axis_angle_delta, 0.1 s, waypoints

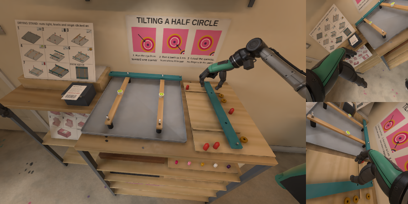R 542 -434 130, 1 -1 -100, 67 74 0, 51, tips 15 14 124, 24 80 125, 6 80 125, -9 40 66, -21 39 60. L 398 323 218, 0 -1 -100, -93 37 0, 96, tips 15 12 123, 21 -106 124, 4 -106 125, -13 -107 122, -28 -104 102. Base. Head -15 38. Camera 121 -23 490, 70 -20 -68, -26 -97 2

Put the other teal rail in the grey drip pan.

right position: -3.5 -3.1 -0.4; rotation: 0.01 0.03 1.00 13.6; gripper: 5.1; thumb: 0.0 0.0 0.0; index: 0.0 0.1 0.0; middle: 0.0 0.1 0.0; ring: 0.0 -0.1 -0.1; little: 0.0 0.0 0.0
left position: 0.0 0.0 0.0
base: 0.0 0.0 0.0
head: -0.1 -0.1
